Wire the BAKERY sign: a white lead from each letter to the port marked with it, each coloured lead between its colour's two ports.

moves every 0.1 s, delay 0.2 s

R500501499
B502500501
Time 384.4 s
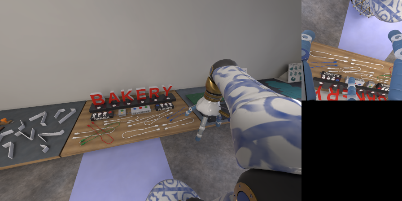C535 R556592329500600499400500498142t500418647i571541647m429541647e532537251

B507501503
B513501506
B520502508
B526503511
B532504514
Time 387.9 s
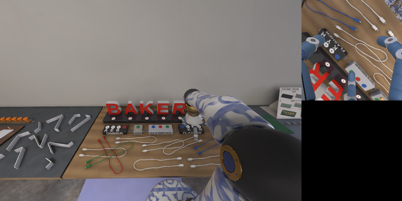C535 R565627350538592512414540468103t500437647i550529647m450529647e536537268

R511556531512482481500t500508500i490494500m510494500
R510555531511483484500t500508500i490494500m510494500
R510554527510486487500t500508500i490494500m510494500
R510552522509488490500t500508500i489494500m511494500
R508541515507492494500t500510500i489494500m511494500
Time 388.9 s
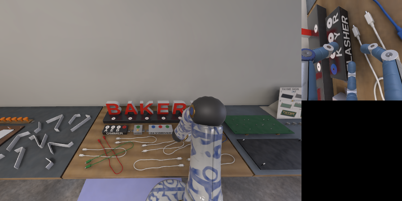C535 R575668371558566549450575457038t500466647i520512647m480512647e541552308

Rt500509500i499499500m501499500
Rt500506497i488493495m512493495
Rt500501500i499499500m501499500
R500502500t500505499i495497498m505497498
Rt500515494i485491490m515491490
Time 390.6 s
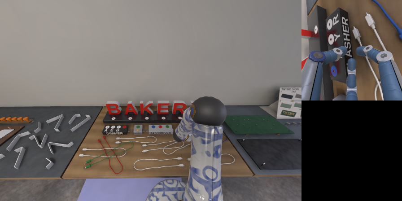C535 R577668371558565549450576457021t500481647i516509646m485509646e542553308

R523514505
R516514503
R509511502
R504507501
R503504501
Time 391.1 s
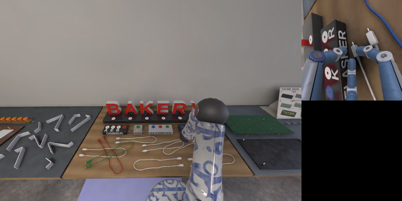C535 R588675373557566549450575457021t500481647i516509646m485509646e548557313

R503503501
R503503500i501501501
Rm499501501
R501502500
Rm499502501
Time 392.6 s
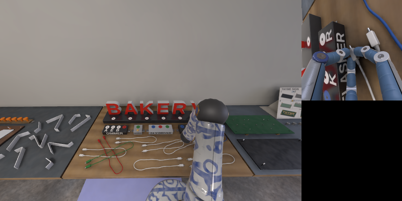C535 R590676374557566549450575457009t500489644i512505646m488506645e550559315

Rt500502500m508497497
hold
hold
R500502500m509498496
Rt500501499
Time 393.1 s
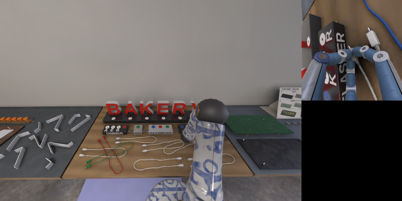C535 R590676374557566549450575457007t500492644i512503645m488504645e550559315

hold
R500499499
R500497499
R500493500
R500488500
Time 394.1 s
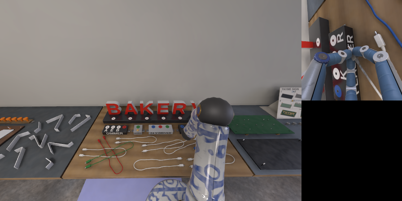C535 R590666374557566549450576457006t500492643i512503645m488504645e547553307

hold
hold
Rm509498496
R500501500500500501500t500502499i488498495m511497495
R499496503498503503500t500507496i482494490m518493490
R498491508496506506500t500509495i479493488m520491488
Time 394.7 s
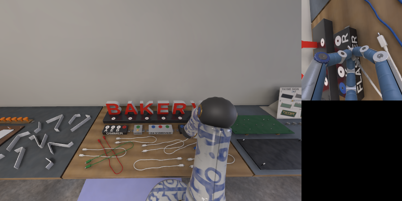C535 R589664374557566549450575457006t500492643i512503645m488505645e546551305

R496487513494509510500m520491487e496496494
R495486516493512513500i479494487e508498495
R494486518492514516500e521503499
R492488521490517522500
R491489524490520527500m520493487
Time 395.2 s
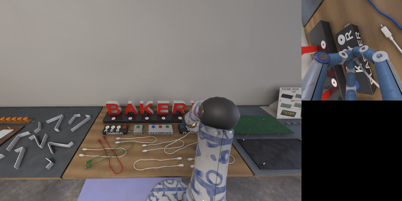C535 R587657381551580532430560462004t500494642i512502645m489504645e548550303

R490492525492521529500
R490495524495521530500
R491497523498521530500i478494487
R493498522500521530500
R493499523502521530500
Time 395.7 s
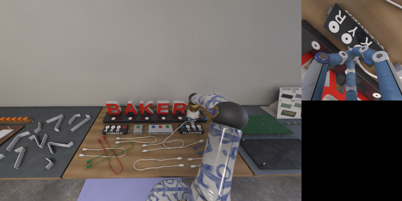C535 R581653393511599509401512489003t500494642i512502645m489504644e564562312

R492501524505521530500i478495487
R491502524508520529500
R490504525510520529500t500506497
R489509527511519527500
R488514527511517522500
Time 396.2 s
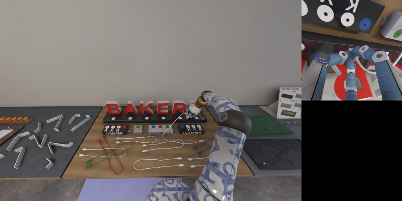C535 R576652405469593521408465520003t500494642i512502645m489504644e576572315

R489519520508511514500
R492519512504505506500i477495487
R495516506
R497510502
hold
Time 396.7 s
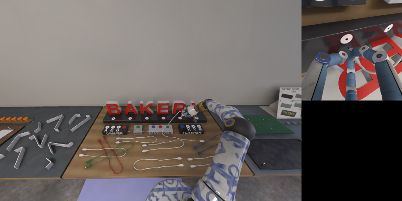C535 R570658416452578541427439530003t500494642i512502645m489504644e585582315

R499503499
Ri477496486m520493487
hold
hold
Rm521493487
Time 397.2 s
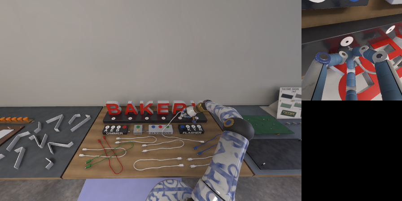C535 R570659416452578541427439530003t500494642i512503645m489504644e585583316

hold
Ri476496486
hold
Rt500505497
hold
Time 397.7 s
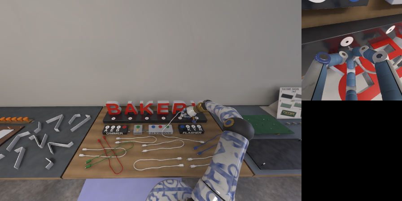C535 R570660416452578541427439530003t500495642i512503645m489504644e585583316

Rm521494487
hold
hold
Rm521493487
hold
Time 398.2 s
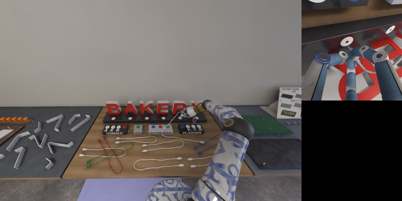C535 R570660416452578541427439531003t500495642i512503645m490504644e585583316

R500502500499500501500t500507496i472494482m524491484
R500504501497501501500t500508495i471494481m525491483
R499505501495501501500
R498506501495500501500m525491482
R498505501495500501500
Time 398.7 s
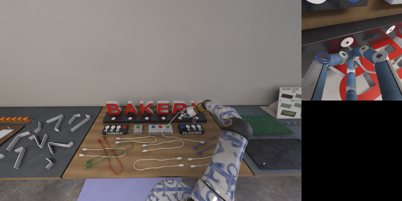C535 R570661417452579538428440534003t500495642i511503645m490504644e584585317

Ri471494480
Rt501507496m526491482
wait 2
R499502500
Rt501506497
R499503500t501506497
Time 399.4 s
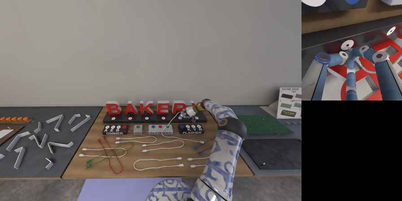C535 R569662417451580535428441536003t500495642i511503645m490504644e583586319

R500505500t501506497i470494480
R500506500t501506497
R500506500t501506497
R500506500t501506497i471494481
R500507500t501505497m525491483
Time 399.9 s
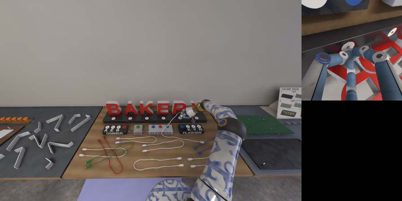C535 R569663417451580535428441536002t500495642i511503645m490504644e583587320

R500508500t501505497i471494481
R499510501t501505497
R499510501t501504498
R499511501t501504498
R499513501t501503498
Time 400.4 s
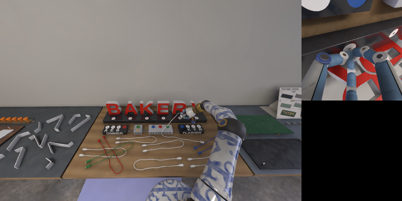C535 R569665417451580535428440536002t500497641i511504645m489505644e584588320

R499514501t501503499
R500502501500500500500t500508495i476487483m523488484
R499498501
Ri476488483
Rt500509494i476490484m523490485
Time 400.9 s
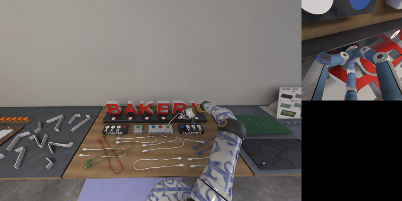C535 R569666417451580535428440536002t500497641i511505645m489504645e584589320

Rm523491485
hold
R500501501500500500500t500508494i479492486m520492487
R499500500t500503498i491496495m509497495
Rt500499500i500500501m499500500
R500500500i501501500m499501500
R500500500t500499500i501501500m499501500
Rt500498500i501502499m499501500
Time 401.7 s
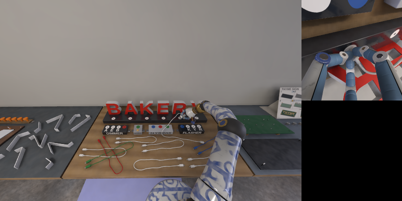C535 R569665417451580535428440536004t500495642i512503645m488503645e584588320

R499500500t500495501i503503500m497503500
R500500500t500489503i504505500m496505501
R500500500t500488504i504505501m496505501
R501499499m498504501
R502498499
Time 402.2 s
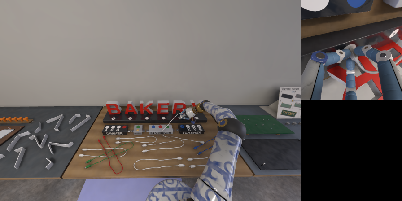C535 R569665417451580535428440536016t500487644i516507646m484507645e584588320

R504495498t500497502
R505491496t500498501
R509484493
R512479490
R515473483496498493500
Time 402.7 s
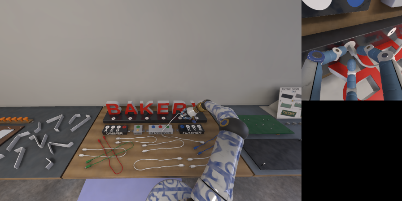C535 R571661416451580535428440536024t500479647i518509646m483509646e584586318

R515469474490496484500
R510474465486495475500
R504485459483494469500
R499494457483493466500
R497500458483492465500
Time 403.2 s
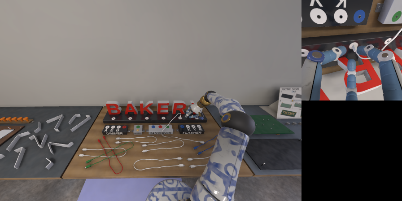C535 R578648400478596517412473538024t500479647i518509646m483509646e573568312

R497504458484492464500
R496507459486492463500
R496512458487492463500
R497517458488492463500
R500528463491492465500
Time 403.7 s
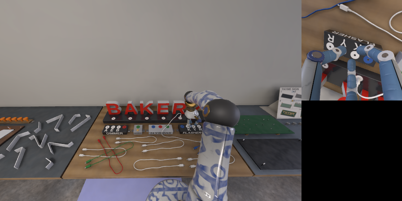C535 R578649379533594494409533526024t500479647i518509646m483510646e554556310

R504538469493492469500
R506536481495495480500
R506526492498498491500
R504514497499499497500
hold
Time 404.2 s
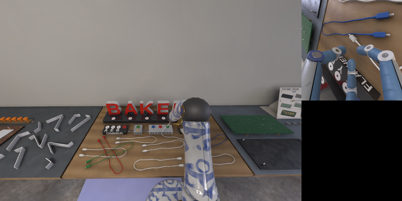C535 R581663363574567490434575510024t500479647i518510646m483510646e537559316

R500502500
hold
R501502500
R506503499
R513506498
R521510497e512503503
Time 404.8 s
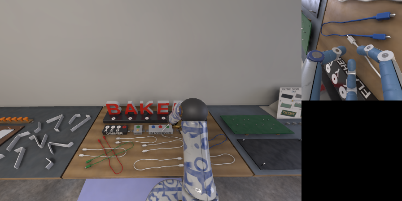C535 R582666363575565490435576509024t500479647i518510646m483510646e536561319

R526513496
R523514496
R516514498
R509511499
R505508499
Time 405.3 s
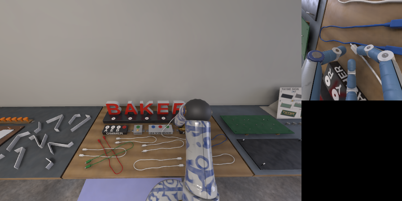C535 R593672361575566490435576509024t500479647i518510646m483510646e542564321

R503507498
R503508498
R503506498
R501503499
Ri500502501
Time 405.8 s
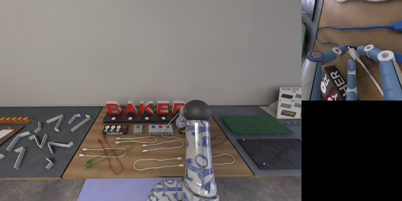C535 R596675361575566490435576509024t500479647i517509646m483510646e542566323

Ri501502501
Rt500502500i500502501m501500501
R501502500t500505500i496500501m503498501
R501503500t500505500i496499501m504498500
Rt500505500m505497500
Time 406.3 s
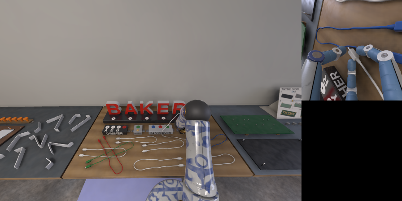C535 R596675361575566490435575509022t500481647i517508646m483509647e543566323

Ri497500500m503499500
R500502501t500504499i495499498m505497498
Rt500507497i490496496m510495495
R500501500t500508496i489496494m511494494
R500498500t500506497i490496495
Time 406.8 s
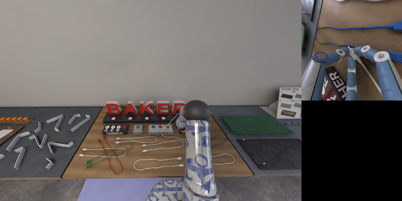C535 R596676361575566490435575509012t500487646i513505646m488507647e543566323

R500493500
R500489500
R501484499
R501479499
R500479499
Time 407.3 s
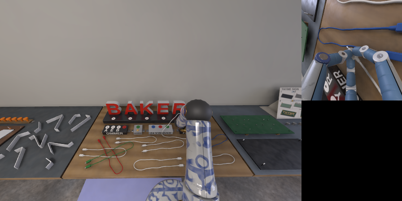C535 R596671361575566490435576509005t500493643i512503645m489504646e542563320

R500483500
R500491500
R500497500
hold
hold
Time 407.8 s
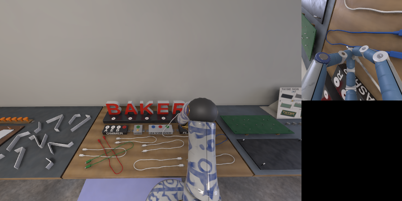C535 R596663360575566490435575509005t500493643i512503645m489504646e542559316

R501495502501503504500
R503487504502506509500t500505498i485495493m515494492
R506479507504510517500t500509495i480492488m521491487
R507474509506514523500t500509495i479492488
R509472511509517528500i479493487m521491487
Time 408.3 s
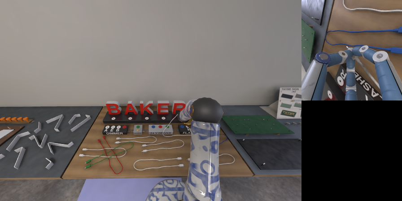C535 R596660362568572487429569514004t500494643i512502645m489504646e544557314

R509473513512518530500
R510476514514518530500
R511480515516518529500m521492487
R512484517519518528500
R512487519521518527500
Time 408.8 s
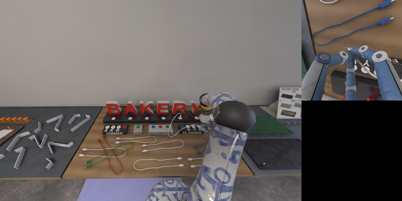C535 R600646369515599493416517552003t500495643i511502645m489503645e562554303

R512490521523518526500
R513494522525518524500
R512506524526518522500i478494487
R510518525526517520500
R505531522520513514500
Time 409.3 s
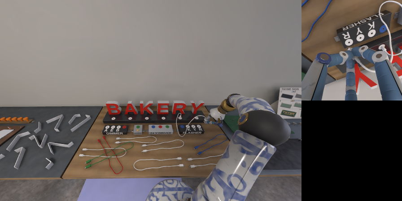C535 R604640380479593531439463570003t500495643i511502645m489503645e575557296

R500539517512508507500m521493487
R496537512
R496530508502501501500
R496520504
R498511502
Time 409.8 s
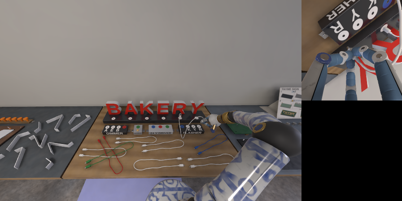C535 R605655390472578555458438566002t500495642i511502645m489503645e588565293

R499505501t500507496i478495487
Rm522493487
hold
hold
R499505499t500509494i474493483m525491483
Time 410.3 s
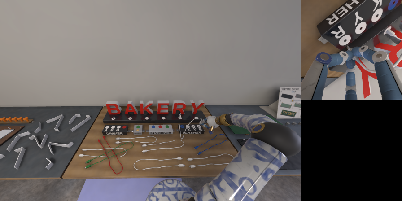C535 R604659392472578556458438566002t500495642i511502645m489503645e590568295

R498508499t500510494i473492482m526490482
R498509500499500500500
R498509500t500509495
Rm527490481
Rt500508495i473492481
